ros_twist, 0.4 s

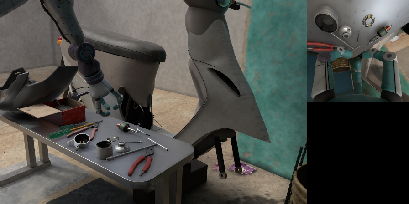R 501 -102 586, 40 -9 -91, 89 28 36, 21, tips 0 -20 110, 14 8 110, -14 8 110. Camera -156 -843 932, 73 61 -30, 65 -76 1

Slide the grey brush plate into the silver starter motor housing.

twist: {linear: {x: 0.104, y: 0.064, z: -0.137}, angular: {x: 0.04, y: 0.54, z: 0.44}}
gripper: {position: 0.023}
thumb: {thumb_x: 0.000, thumb_y: -0.007, thumb_z: 0.009}
index: {index_x: 0.019, index_y: 0.009, index_z: 0.011}
middle: {middle_x: -0.019, middle_y: 0.009, middle_z: 0.011}
